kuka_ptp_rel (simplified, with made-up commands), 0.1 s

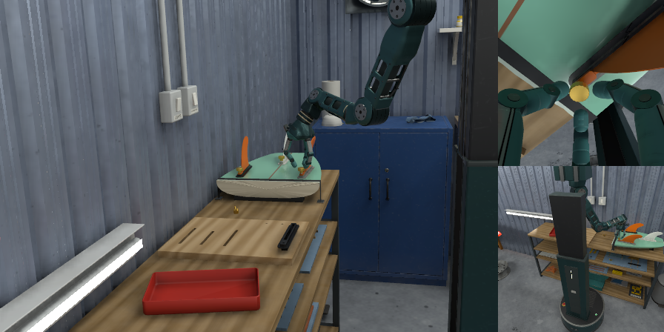R joints 48 22 80 34 -80 121, 433 -299 133, 0 0 -100, -98 -20 0, 33, tips 0 -25 153, 21 12 152, -22 13 152. Torso joints 835. Base. Camera 202 1680 587, 21 -95 -22, -98 -20 -4

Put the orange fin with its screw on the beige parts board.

PTP_REL {A1 0.35, A2 -1.15, A3 1.56, A4 -1.58, A5 2.53, A6 4.17}
GRIP(18.7)
